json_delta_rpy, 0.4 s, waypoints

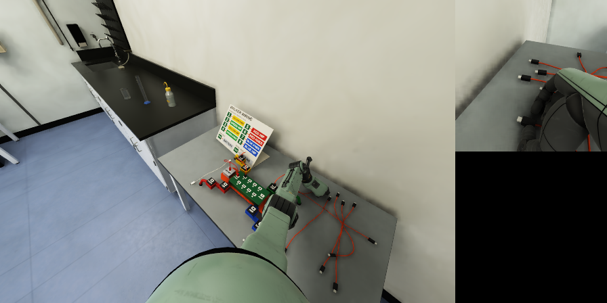R 623 -541 2, 35 -35 -87, -73 -68 -3, 12, tips 22 34 129, 24 78 131, 8 52 90, -13 49 80. Base. Head 0 44. Camera 112 0 807, 72 0 -69, 0 -100 0

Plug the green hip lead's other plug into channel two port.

{"arm": {"position": {"x": 0.6, "y": 0.5, "z": -6.5}, "rotation": {"roll": 0.0, "pitch": -0.1, "yaw": 0.0}, "grip": 0.09, "thumb": {"thumb_x": 0.1, "thumb_y": 1.0, "thumb_z": -0.1}, "index": {"index_x": 0.2, "index_y": -1.2, "index_z": -0.3}, "middle": {"middle_x": 0.0, "middle_y": 0.5, "middle_z": -0.6}, "ring": {"ring_x": 0.0, "ring_y": -0.5, "ring_z": -0.5}}}
